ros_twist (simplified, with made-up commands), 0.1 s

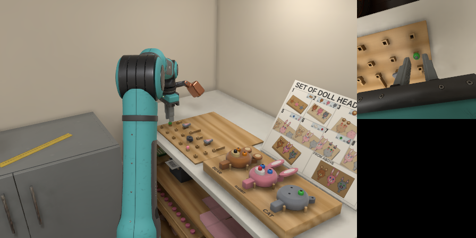R 371 705 51, 0 0 -100, -17 98 0, 26. Base. Camera -10 -617 666, 28 87 -41, 95 -32 -3

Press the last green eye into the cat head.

twist: {linear: {x: 0.001, y: -0.002, z: -0.048}, angular: {x: 0.00, y: 0.00, z: 0.00}}
gripper: {position: 0.026}
cmd_vel: {linear: {x: 0.000, y: 0.000}, angular: {z: 0.00}}
